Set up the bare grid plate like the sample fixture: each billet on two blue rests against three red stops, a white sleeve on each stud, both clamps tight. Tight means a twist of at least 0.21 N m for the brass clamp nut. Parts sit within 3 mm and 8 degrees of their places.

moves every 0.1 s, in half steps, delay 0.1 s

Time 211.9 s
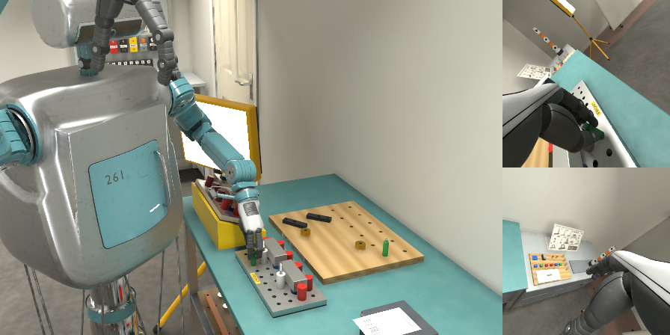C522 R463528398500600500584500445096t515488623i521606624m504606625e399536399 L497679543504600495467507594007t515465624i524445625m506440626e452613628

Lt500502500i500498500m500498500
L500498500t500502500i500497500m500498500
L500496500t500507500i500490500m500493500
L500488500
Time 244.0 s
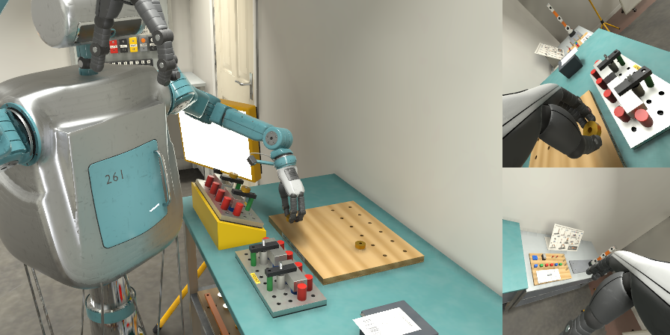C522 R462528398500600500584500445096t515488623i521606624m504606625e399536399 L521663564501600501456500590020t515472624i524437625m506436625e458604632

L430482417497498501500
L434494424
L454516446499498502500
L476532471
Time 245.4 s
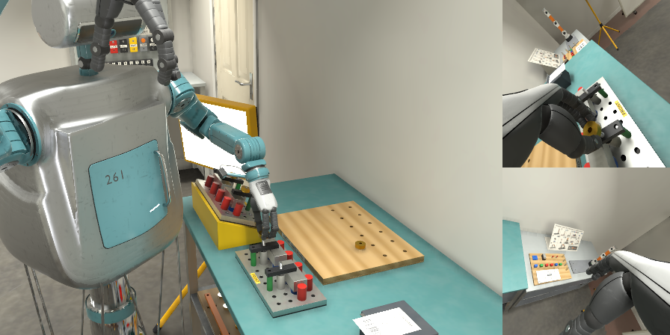C522 R463528398500600500584500445096t515488623i521606624m504606625e399536399 L505665545500600500454500589020t515472624i524437625m506436625e457611628

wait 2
L498502499
L496504498499500497500
L499506497
L500508500500500500500t501482495i499509498
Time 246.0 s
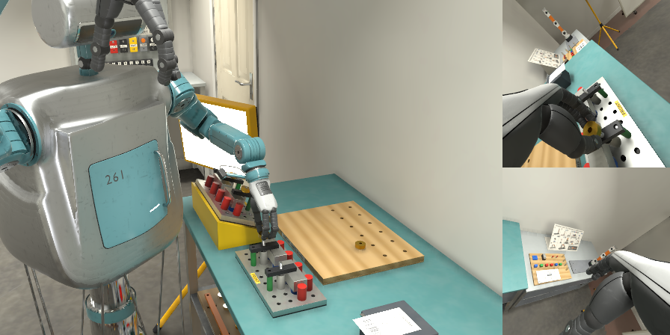C522 R463528398500600500584500445096t515488623i521606624m504606625e399536399 L504665545501600500454501589020t515472624i524437625m506436625e456612628

L500508500
L500508500
L500508500
L500508500
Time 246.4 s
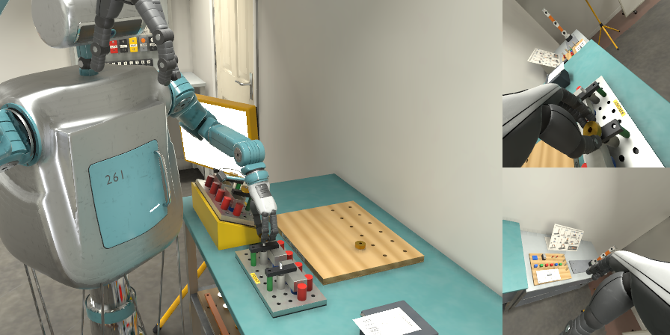C522 R463528398500600500584500445096t515488623i521606624m504606625e399536399 L504667545501600500454500589020t515472624i524437626m507436625e456613627

L500510500
L500510500
hold
hold
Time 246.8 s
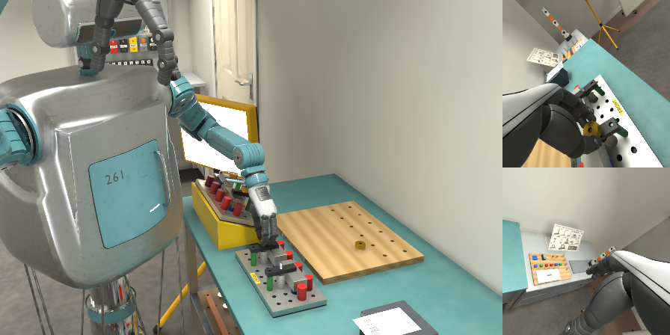C522 R462528398500600500584500445096t515488623i521606624m504606625e399536399 L504669545501600500454500589020t515472624i524438626m507436625e456613627

hold
L502502501500508500500
L502502501500518500500
L502502501500532500500t501484495i499507498m499508497
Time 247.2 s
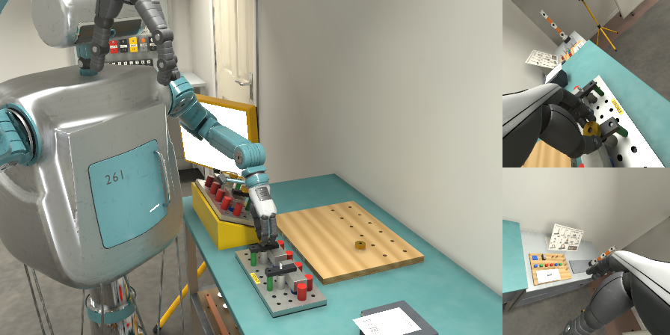C522 R462528398500600500584500445096t515488623i521606624m504606625e399536399 L504669545501600500460501592020t516472624i524438626m507436625e458611628

L500502500500548500500m499507497
L500502500502570501500e598430503
L500502500502586501500t500485496e603438486
L502502501500582500500
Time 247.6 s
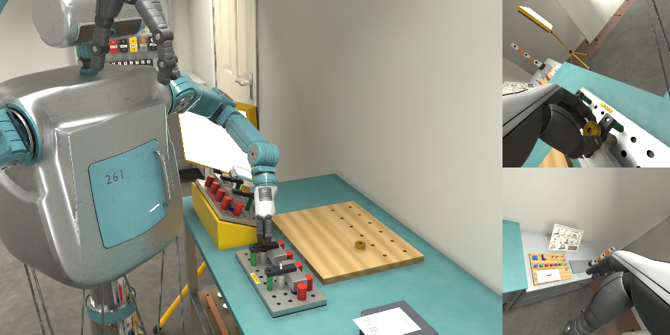C522 R463528398500600500584500445096t515488623i521606624m504606625e399536399 L504669545500600500508500600020t516473624i524438626m506436625e477598628

L502500501500568500500
L502500501500540500500
hold
hold
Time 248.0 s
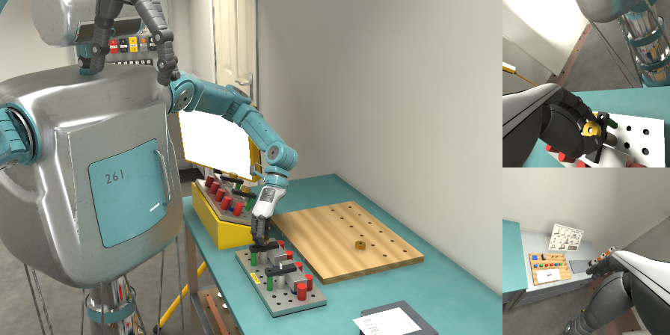C522 R463528398500600500584500445096t515488623i521606624m504606625e399536399 L504669545500600500539500592020t516473624i524438626m506436625e483598625

hold
L502502501t500488497i499505498m500505498
L502504501t500496499i500502499m500502499
Lt500501500i500499500m500499500
L500504500t500502500i500499500m500499500
Lt500502500i500498500m500498500
L500504500t500502500i500498500m500498500
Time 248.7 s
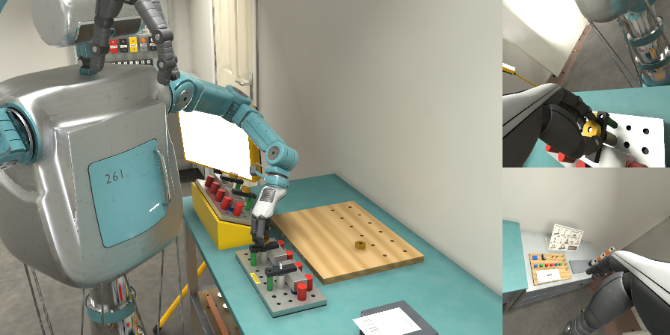C522 R463528398500600500584500445096t515488623i521606624m504606625e399536399 L504669545501600500539500592024t516475624i525436626m506435625e483599625

Lt500506500i500493500m500494500
L502500496500498500500t499507500i499490500m500493500
L507496479500484500500t499504500i499492500
L513494462499470502500m501496500
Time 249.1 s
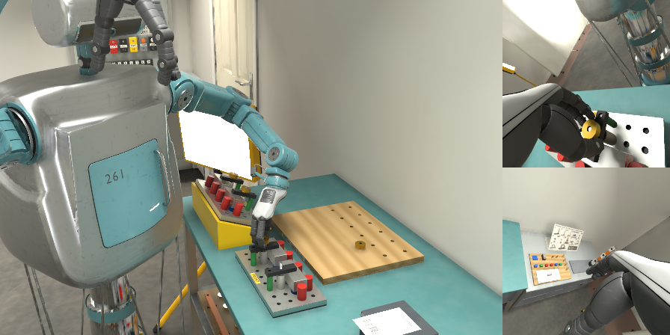C522 R463528398500600500584500445096t515488623i521606624m504606625e399536399 L505670544501600500537500593037t515480624i524428626m506428625e483600624

L515496458499462502500
L509498465500460500500
L498498471500460500500t502495500
L488498477500462500500t504493500
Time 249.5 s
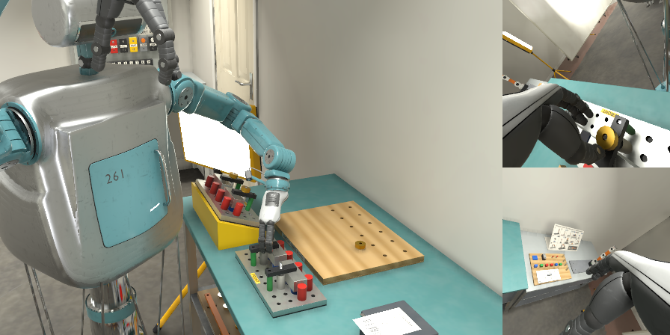C522 R463528398500600500584500445096t515488623i521606624m504606625e399536399 L508669537500600501510499600044t512485624i524425626m507426625e482605623

L482498487498462499500t506493500
L478500499499460502500t508495501e453526512
L479504512499458502500t508500501
L486504522500460500500t507504501
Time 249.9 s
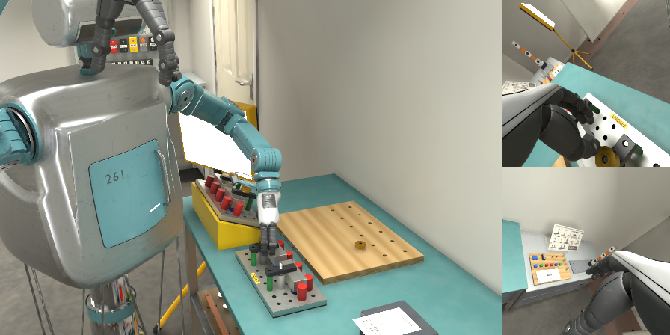C522 R463528397500600500584500445096t515488623i521606624m504606625e399536399 L505669534500600500481500598033t514473624i524425626m507425625e473610624

L495504531500462500500t504508501
L505504533502464501500t501510501
L513504530503478499500t497511501
L520502524501492498500t494510501
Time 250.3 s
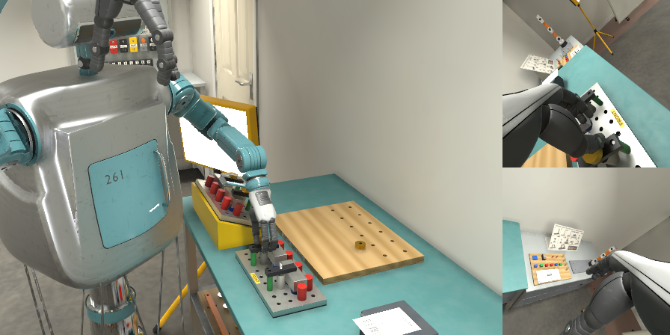C522 R462528397500600500584500445096t515488623i521606624m504606625e399536399 L504669540499600500455500590036t523477624i524425626m507425625e463612626

L527502517t492507501
L532502508t491503500
L528500495t491498499
L523500484t493494499
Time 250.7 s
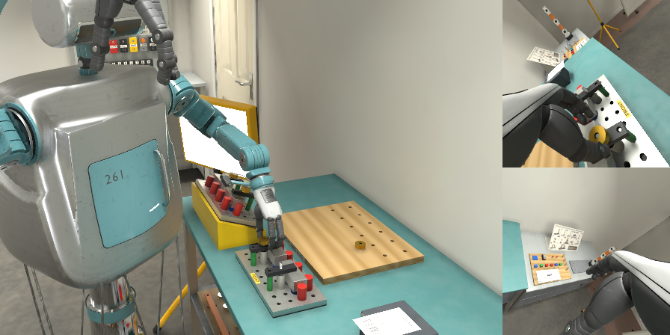C522 R463528398500600500584500445096t515488623i521606624m504606625e399536399 L509669542500600500454500589049t517490625i524425626m507425625e466611627

L513500477t497492499
L503500475t500492500
L491500476t503493500
L483500479t505494500
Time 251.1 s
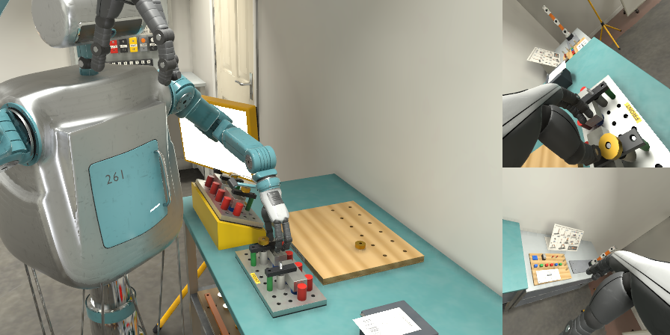C522 R463528398500600500584500445096t515488623i521606624m504606625e399536399 L512669538500600500454500589042t508483624i524425626m507425625e469614623

L475500487t507496500
L469502495t509499500
L470502508t509503501
L474502519t507507501
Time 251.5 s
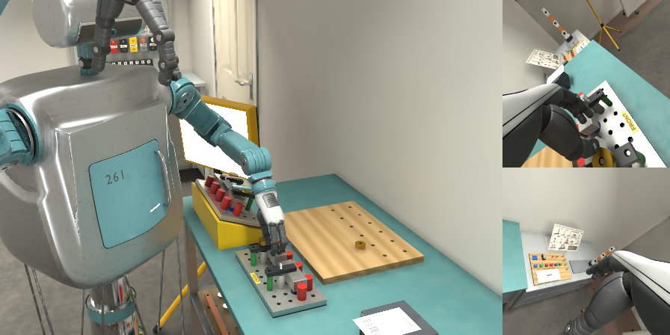C522 R463528397500600500584500445096t515488623i521606624m504606625e399536399 L507669535500600499455501589032t514473623i524425626m507425625e466616623

L484504526t504509502
L495504531t500511502
L506504529t497511502
L515502525t494510501
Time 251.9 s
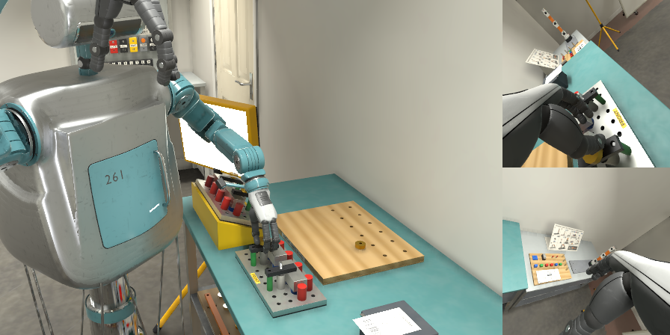C522 R462528397500600500584500445096t515488623i521606624m504606625e399536399 L504669540500600499454501589037t522478624i524425626m507425625e463612627

L515502516t492507500
Lt491502500
Lt493499499
Lt496497499
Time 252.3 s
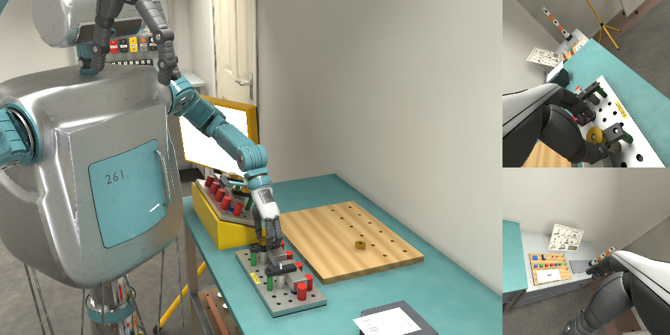C522 R463528398500600500584500445096t515488623i521606624m504606625e399536399 L506669542500600500454500589047t515487625i524425626m507425625e464610628

Lt498495499
Lt499494500
L506498501t500494500
L517498501t500493500
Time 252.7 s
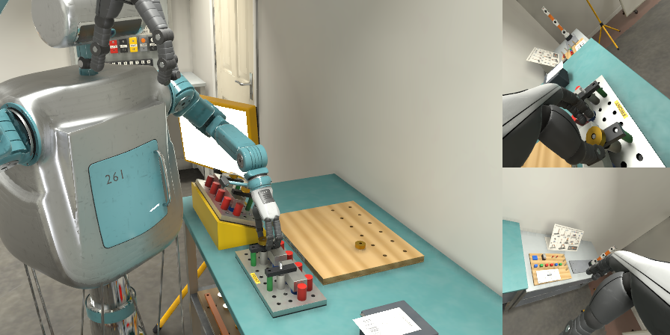C522 R463528398500600500584500445096t515488623i521606624m504606625e399536399 L506669543500600500454500589045t513486625i524425626m507425625e464610628

L526498496t501492499
L526500487t501491499
L518500480t501490499
L510500474t503491499
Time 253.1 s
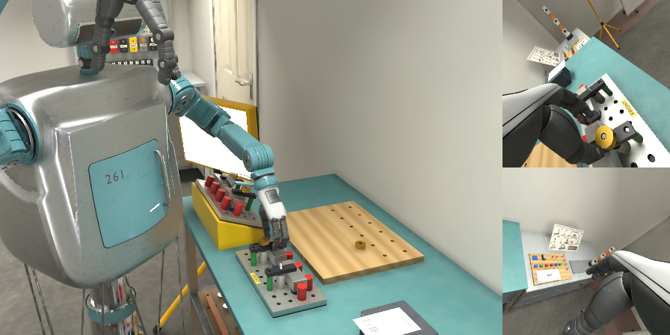C522 R463528398500600500584500445096t515488623i521606624m504606625e399536399 L511669541500600500454500589042t511483624i524425626m507425625e468610626

L498500471t504492499
L487500474t506494500
L478500481
L474500490t505501501
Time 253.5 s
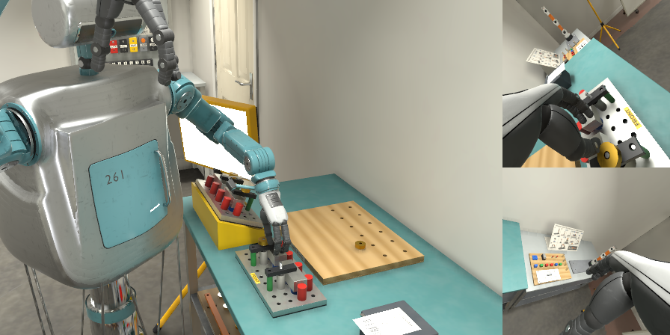C522 R463528397500600500584500445096t515488623i521606624m504606625e399536399 L510669536500600500454500589032t514473623i524425626m507425625e469615623

L473500501t504505501
L475502511t502506501
L482502520t500508501
L489502528t498510501
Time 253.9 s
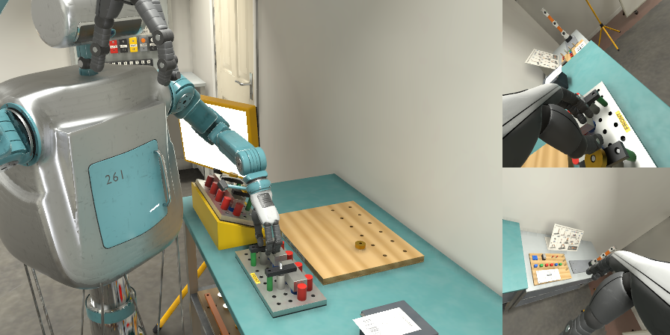C522 R463528397500600500584500445096t515488623i521606624m504606625e399536399 L504669537500600500454500589032t520473624i524425626m507425625e465614625

L502502529t496511501
L513502526t494508501
L522502519t493506501
L528500511t492502500
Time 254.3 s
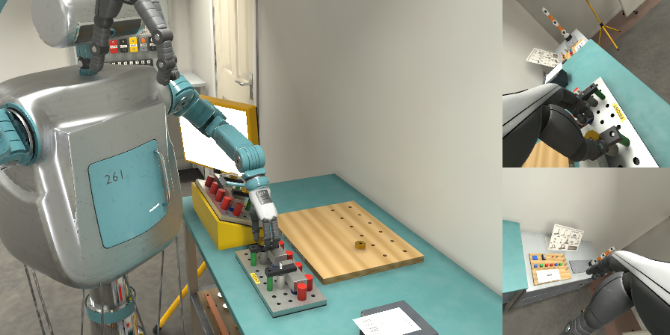C522 R462528398500600500584500445096t515488623i521606624m504606625e399536399 L506670542500600500454500589045t518486625i524425626m507425625e464609628

L531500499
L527498488t497496499
L517500481t499495499
L509500476t501494499
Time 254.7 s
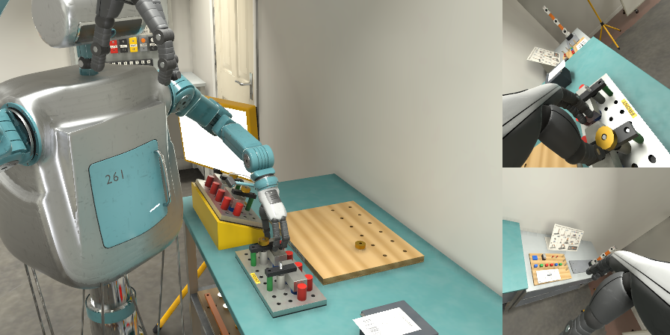C522 R463528398500600500584500445096t515488623i521606624m504606625e399536399 L511669541500600500454500589045t510486624i524425626m507425625e469610626

L499500473t503494500
L487500474t504495500
L478500481t506495500
L469500490t508497500
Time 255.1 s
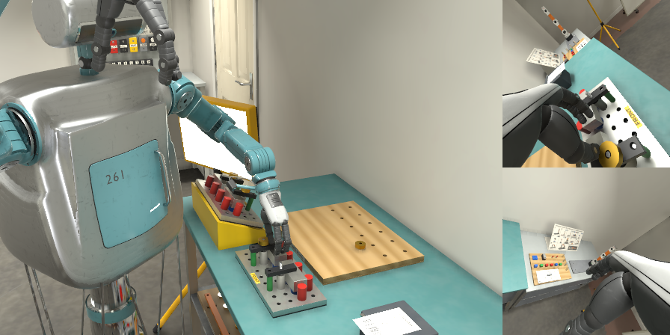C522 R463528398500600500584500445096t515488623i521606624m504606625e399536399 L510669536501600500455500589036t509477623i524425626m507425625e470614623

L467502500t509501501
L470502513t508505502
L478504523t505508502
L489504528t502510502
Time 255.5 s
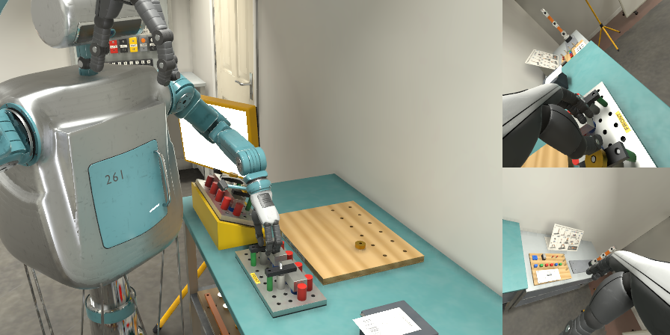C522 R462528397500600500584500445096t515488623i521606624m504606625e399536399 L505669537500600499454501589032t520473624i524425626m507425625e466613625

L500504529502500501500t498511501
L512502527t495510501
L521502521t493507500
L527502512t493502500
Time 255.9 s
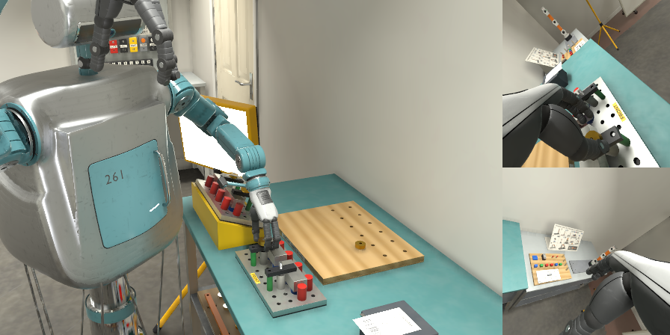C522 R462528398500600500584500445096t515488623i521606624m504606625e399536399 L506670542500600500454500589046t520487625i524425626m507425625e466608628

L529500500t493498500
L525498489t496496499
L517500481t498494499
L509500476t500493499
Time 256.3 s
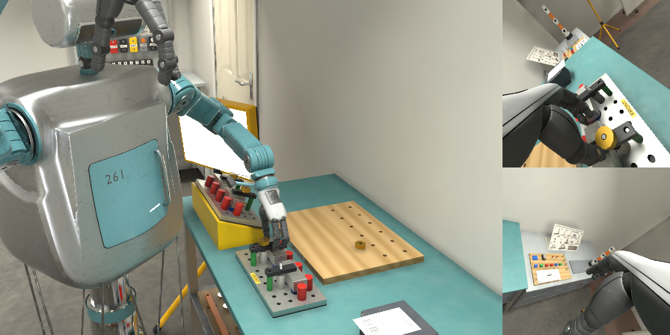C522 R463528398500600500584500445096t515488623i521606624m504606625e399536399 L511670541500600500454500589046t511487624i524425626m507425625e470609626

L497500472t502492500
L487500476t504493500
L478500481t506494500
L470502489t508497500
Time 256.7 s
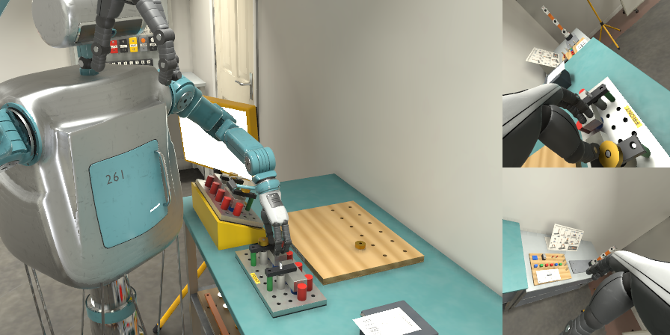C522 R463528398500600500584500445096t515488623i521606624m504606625e399536399 L510669536500600500455500589036t509476623i524425626m507425625e471613623

L467502500t509501501
L470502513t508505501
L479504521t505508502
L489504528t502510502
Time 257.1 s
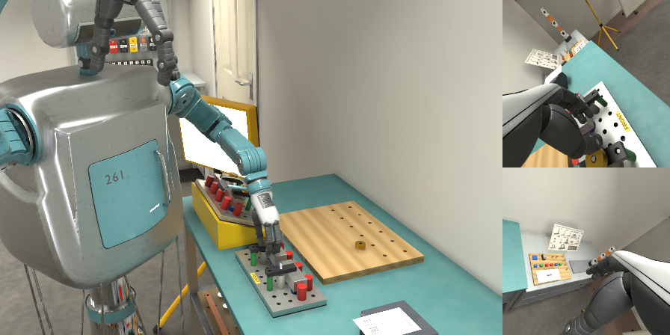C522 R462528397500600500584500445096t515488623i521606624m504606625e399536399 L505669537500600500454500589032t520473623i524425626m507425625e467612625

L499504530t498511502
L511504529t495510501
L514502522t493508500
Lt492504500
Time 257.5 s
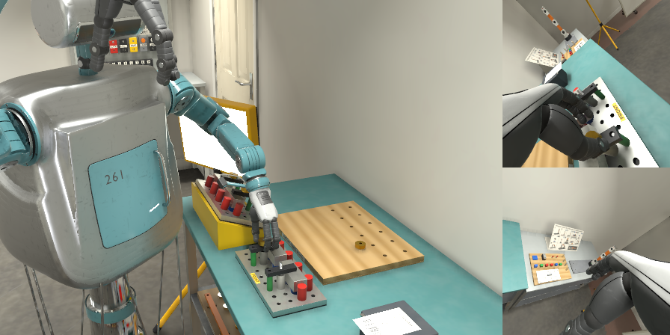C522 R462528398500600500584500445096t515488623i521606624m504606625e399536399 L505670542500600500454500589045t520485625i524425626m507425625e466607628

Lt492500499
Lt495498499
L500500500t497496499
L506500501
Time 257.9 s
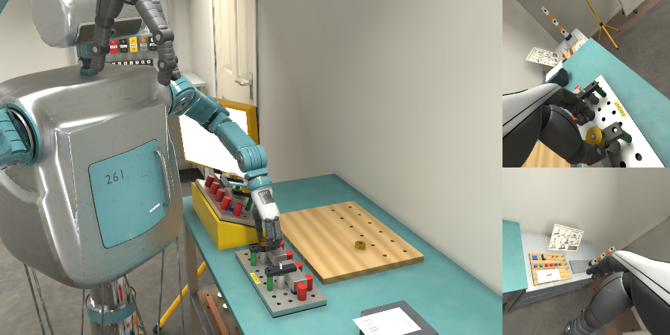C522 R462528398500600500584500445096t515488623i521606624m504606625e399536399 L506670542500600500454500589045t513486624i524425626m507425625e466607628

L519500502t500495500
L526498496t500494500
L526498487t501493500
L518500480t502493500
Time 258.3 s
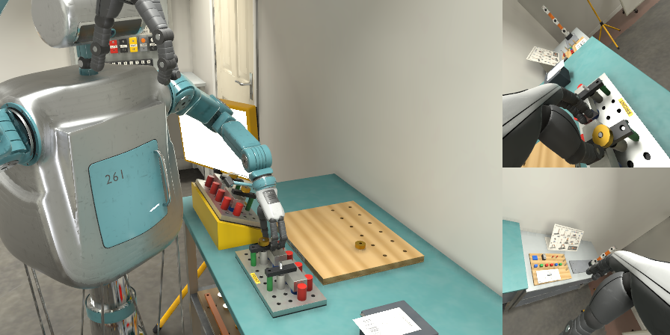C522 R463528398500600500584500445096t515488623i521606624m504606625e399536399 L510670542500600500454500589044t512485624i524425626m507425625e470607627

L508500473
L497500472t504492500
L486500474t506493499
L477500478
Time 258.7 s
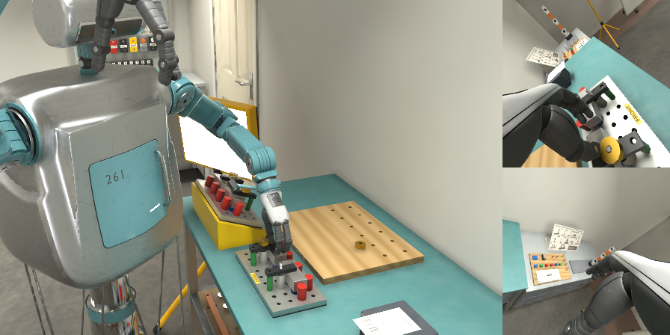C522 R463528398500600500584500445096t515488623i521606624m504606625e399536399 L511670536500600500455500589036t511477624i524425626m507425625e472611624

L470502489t507500500
L471502502t504503501
L474502513t503505501
L482500520t500506501
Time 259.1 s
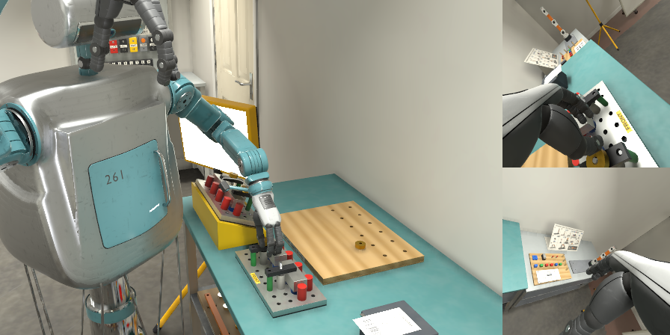C522 R462528397500600500584500445096t515488623i521606624m504606625e399536399 L505670536500600500454500589033t519474624i524425626m507425625e468612624

L490500526t498507501
L502502529t496508501
L513500526t495506501
L524500520t494505500
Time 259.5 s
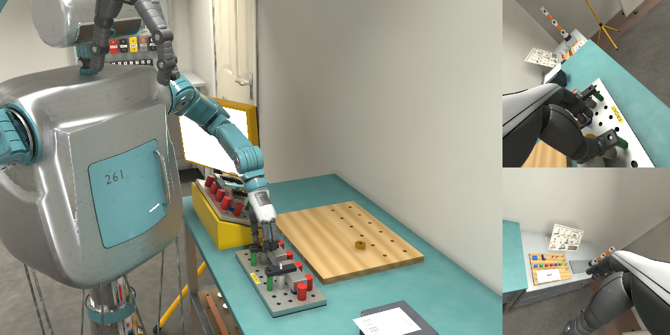C522 R462528398500600500584500445096t515488623i521606624m504606625e399536399 L504670541500600500454500589041t520482625i524425626m507425625e467607628

L530500511t493502500
L531500499t494499499
L527500488t496496499
L521500479t499495499
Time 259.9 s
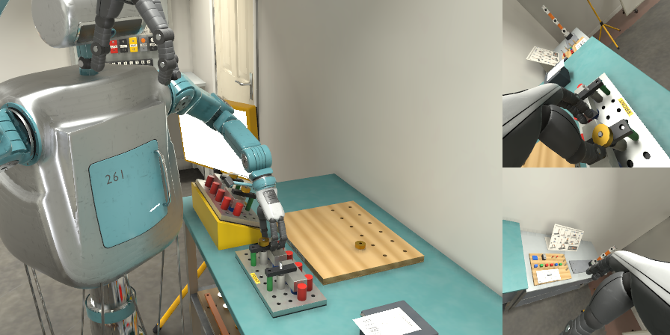C522 R463528398500600500584500445096t515488623i521606624m504606625e399536399 L510670542500600500454500589045t512486624i524425626m507425625e471605627

L510500474t501495500
L498500471t503495500
L486500474
L476500480t506496500
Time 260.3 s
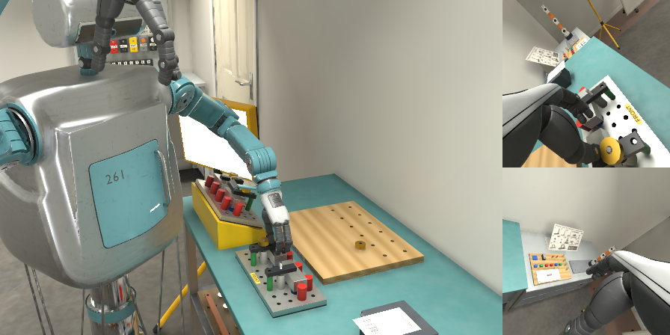C522 R463528398500600500584500445096t515488623i521606624m504606625e399536399 L511670536500600500455500589039t510480624i524425626m507425625e473611624

L468500488
L467502500t508502501
L469502515t506505501
L478502525t505507502
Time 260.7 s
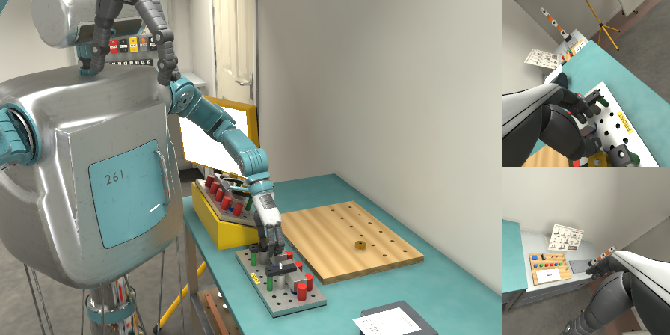C522 R462528397500600500584500445096t515488623i521606624m504606625e399536399 L505670535500600500454500589033t517474623i524425626m507425625e470612624

L489504530t501509502
L502502529t499508501
L512500527t496506500
L516500518t495504500
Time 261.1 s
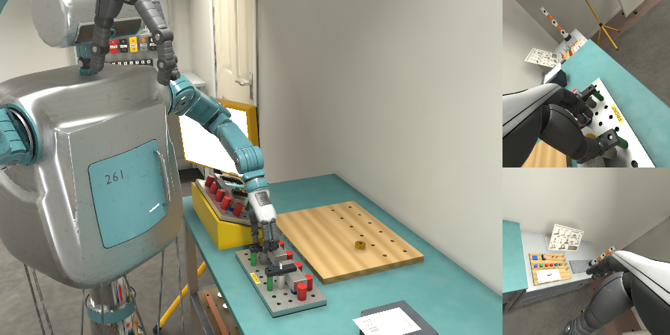C522 R462528398500600500584500445096t515488623i521606624m504606625e399536399 L505670542500600500454500589043t520484625i524425626m507425625e468606628

L509500509t495501500
Lt495498500
Lt497497499
Lt499496499
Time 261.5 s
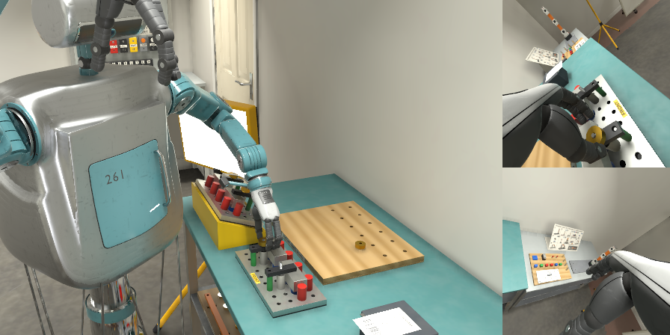C522 R463528398500600500584500445096t515488623i521606624m504606625e399536399 L506670543500600500454500589044t514484625i524425626m507425625e468604629

Lt499495499
hold
L499500497t500495500
Lt500494500
hold
Lt502493499
Lt502493499
L500500500t502496500i500504500m500502501
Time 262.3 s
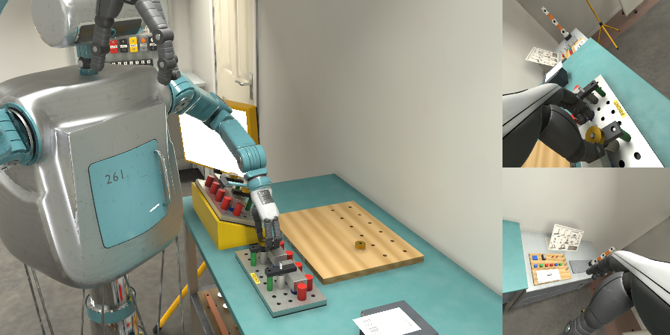C522 R463528398500600500584500445096t515488623i521606624m504606625e399536399 L506670543500600500454500589043t514483625i524425626m507425625e468605629

L496498509500502500500t501498500i500506500m500504501
L493498516500504500500t501499500m500505500
L494500513500506500500i500506500m500506500
L498500505500506500500i500506500m500506500
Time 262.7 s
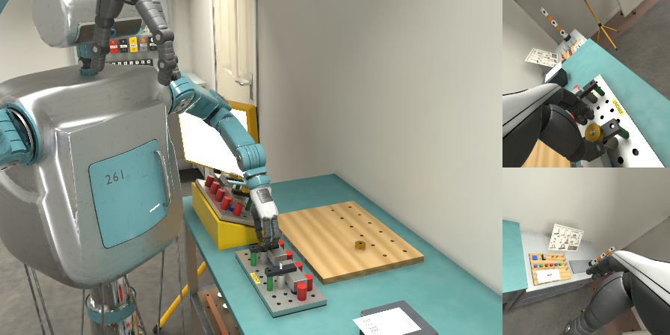C522 R463528397500600500584500445096t515488623i521606624m504606625e399536399 L504670545500600500456500590036t515481625i524431626m507430625e468601631

L501500503500504500500i500506500m500505500
L500500500500508500500m500506500
L500502500500528500500i500501500m500506500
L499502502500548500500t501495500i499504499m500502499e597410485
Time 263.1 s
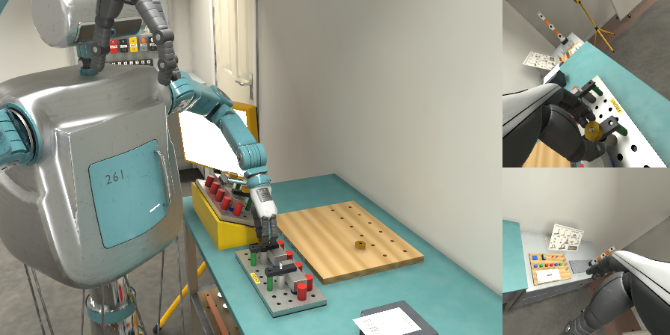C522 R463528397500600500584500445096t515488623i521606624m504606625e399536399 L505670545500600500463500593031t515482624i524435626m507435626e473596631

L497502501502556501500t501486498i499508498m500505497
L497502501501556503500t502476494i498513496m499510495
L500500504502550501500t502473491i498515495m499513494e590412438
L503500503501544498500i498514495m499513494
